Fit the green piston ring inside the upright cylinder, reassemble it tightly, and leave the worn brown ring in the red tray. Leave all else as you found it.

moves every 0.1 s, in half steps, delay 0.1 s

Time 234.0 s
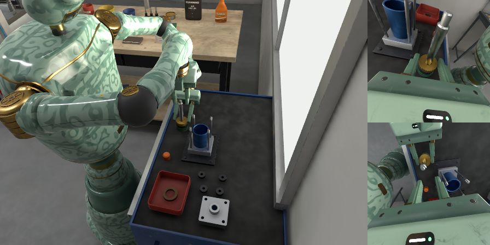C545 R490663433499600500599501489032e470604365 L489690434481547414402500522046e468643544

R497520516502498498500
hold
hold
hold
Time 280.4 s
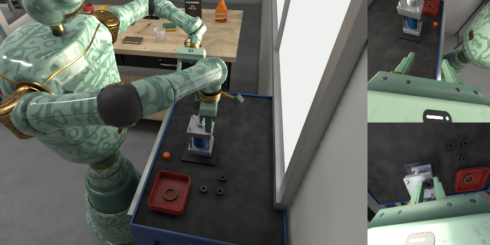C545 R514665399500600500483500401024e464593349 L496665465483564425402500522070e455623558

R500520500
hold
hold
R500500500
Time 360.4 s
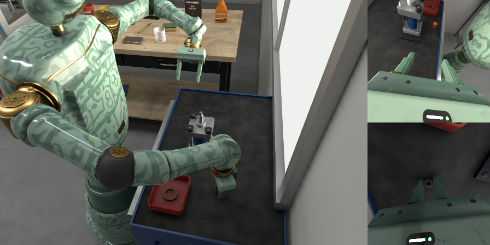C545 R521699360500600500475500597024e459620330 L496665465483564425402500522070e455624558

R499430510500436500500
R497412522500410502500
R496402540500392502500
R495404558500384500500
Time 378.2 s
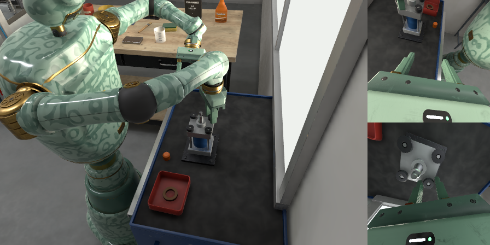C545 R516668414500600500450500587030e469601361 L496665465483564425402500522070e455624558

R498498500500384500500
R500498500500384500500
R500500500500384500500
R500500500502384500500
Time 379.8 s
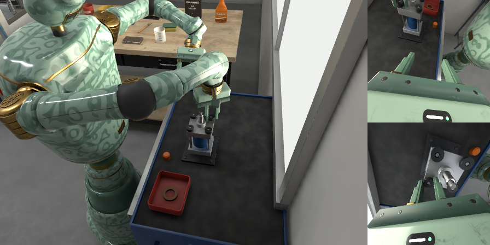C545 R517669415500600500400500494024e469601362 L496665466483564425402500522070e455624558

R496498498500616500500
R496498498500616500500
R496498498500616500500
R494498498500616502500
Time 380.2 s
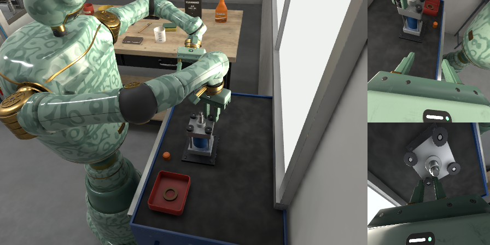C545 R517669415501600500428500570024e469602361 L496665466483564425402500522070e455624558

R494498498500616502500
R494498498500616502500
R494498500500616502500
R494498500500616502500
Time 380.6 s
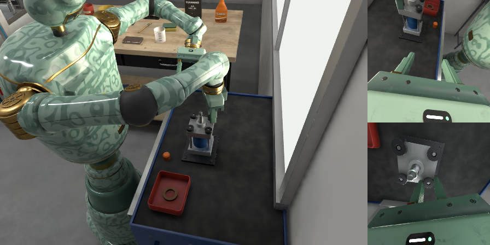C545 R517669414501600500503500600024e469603360 L496665465483564425402500522070e455624558

R494498500500616502500
R494498502500614502500
R494498502500616502500
R494498502500614502500
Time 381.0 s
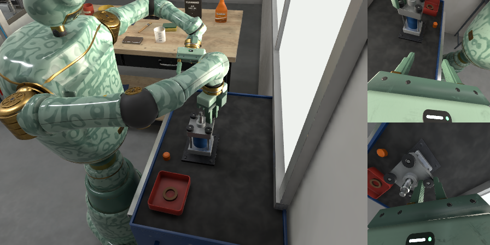C545 R517669414501600500576499565024e469605360 L496665465483564425403500522070e455624558

R496498504500592502500
R496498504500572502500
R496498504500562502500
R498498504500560502500
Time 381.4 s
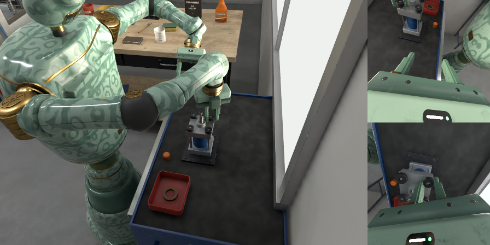C545 R517669414500600500600500508024e470606359 L496665465483564425402500522070e455624558

R498498504500560500500
R498498502500560500500
R498498500500558500500
R498498500500556500500
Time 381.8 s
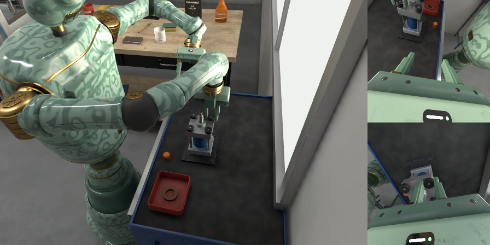C545 R517669414500600500594500467025e470607360 L496665466483564425402500522070e455624559

R498498500500536500500
R498498500500516500500
hold
hold
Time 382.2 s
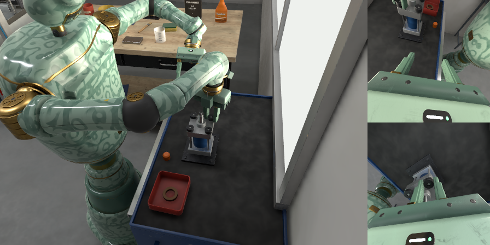C545 R517669414500600500586500448024e470608359 L496665465483564425402500522070e455624558

R498498500500502500510
R498498500500502500506
hold
hold
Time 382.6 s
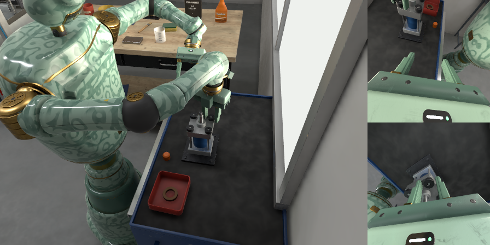C545 R516669414500600500585500448030e470608359 L496665465483564425402500522070e455624558

hold
hold
R498484500500496500500
R498464500500488500500
R498442498500460500500
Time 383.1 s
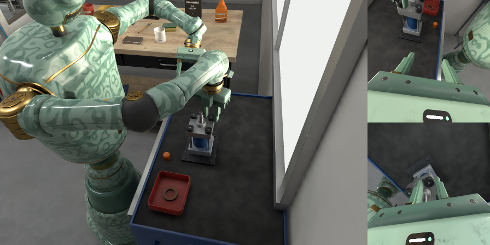C545 R516665414500600500587500451030e469606359 L496665465483564425402500522070e455624558

R498428492500428500500
R495420482500408500500
R492424468500398500500
R487454447500398502500
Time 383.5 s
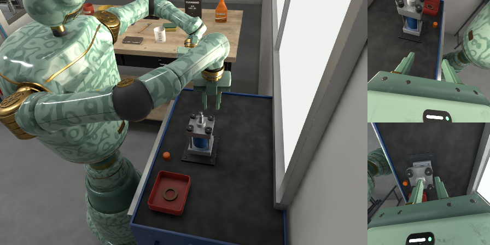C545 R516650411501600500600499509030e467595357 L496665466483564425402500522070e455624558

R485492435500400502500
R489532443500404500500
R492554464500414500500
R495552484500434502500
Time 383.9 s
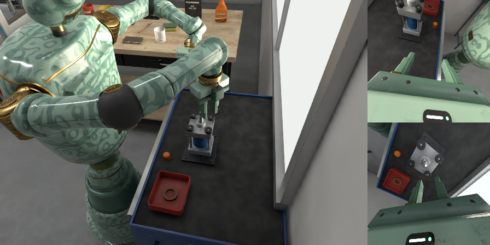C545 R513654400500600500572500570030e464595347 L496665465483564425402500522070e455624558

R498536496500456502500
R500516500500478500500
hold
R498500500
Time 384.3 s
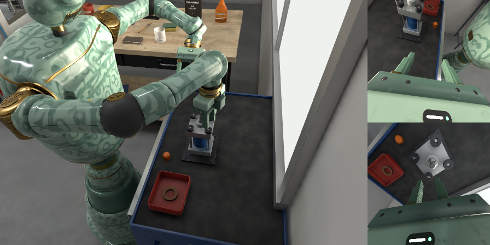C545 R513659399500600500556500583030e465597346 L496665465483564425402500522070e455624558

hold
hold
R500510500
R500522500
R500534500
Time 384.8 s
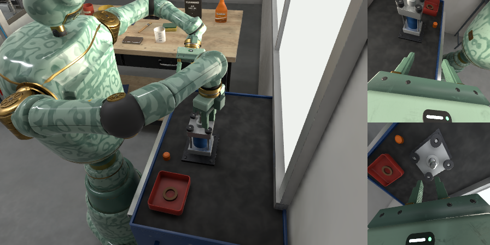C545 R513661399500600500556500583030e465599346 L496665465483564425402500522070e455624558

R500538500
R498536500
R498524500
R498512500
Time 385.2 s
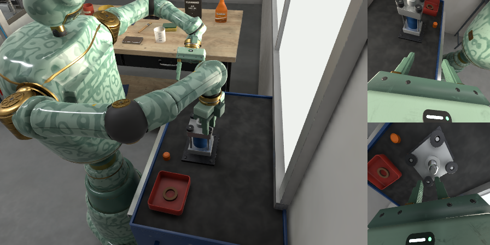C545 R513668399500600500556500583030e466603346 L496665465483564425402500522070e455624558

hold
hold
R500500500500500500484
hold
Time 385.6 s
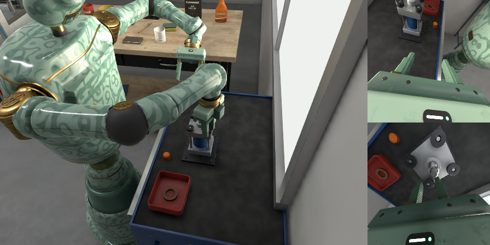C545 R513669399500600500556500583029e466603346 L496665465483564425402500522070e455624558

R500500500
hold
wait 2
R500500500500516498500
R500500500500536498500
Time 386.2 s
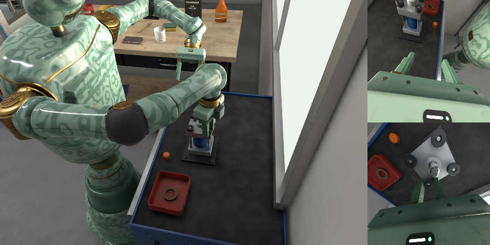C545 R513669399500600500557500582024e466603346 L496665465483564425402500522070e455624558

R500500500500568500500
R500500500500594500500
R500500500500590500500
R500498500500572498500
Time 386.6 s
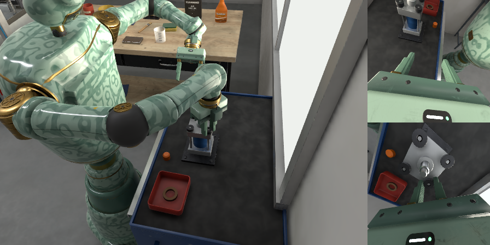C545 R513669399500600500590500543024e466605346 L496665465483564425402500522070e455624558

R500498500500562500500
R500498500500560500500
R500498500500560500500
R500500500500560500500
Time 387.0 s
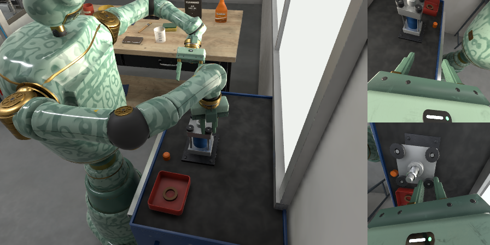C545 R513669399500600500600500500025e466606345 L496665465483564425402500522070e455624558

R500500500500560500500
R500500500500556500500
R500500500500538500500
hold
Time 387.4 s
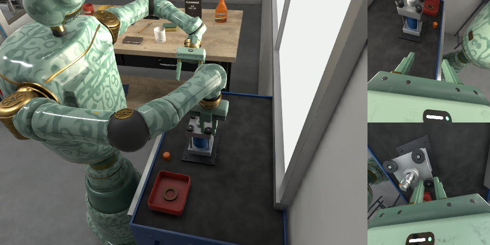C545 R513669399500600500593500462025e466607345 L496665465483564425402500522070e455624558

hold
hold
R500500500500502500510
R500500500500502500505
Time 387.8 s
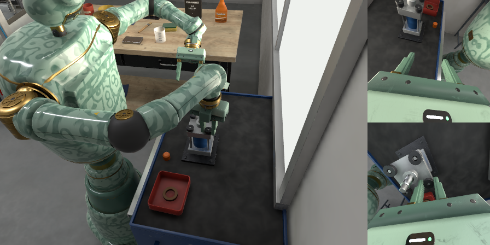C545 R513669399500600500591500459027e466607345 L496665465483564425402500522070e455624558

hold
R498498500
hold
hold
hold
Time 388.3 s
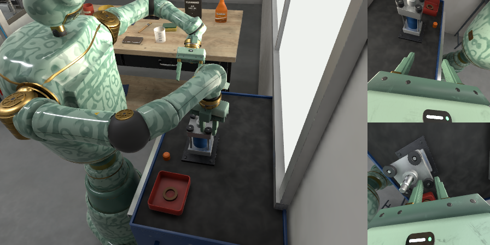C545 R513669399500600500591500459029e466607345 L496665465483564425402500522070e455624558

R498480500500496500500
R494458500500490500500
R472440499500472500500
R444438497500454500512
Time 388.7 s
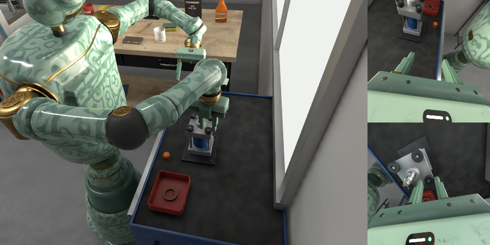C545 R511662399500600500595500467029e465603344 L496665465483564425402500522070e455624558

R410460495500440500500
R386490494500432500500
R378530494500428500500
R390560494500428502500
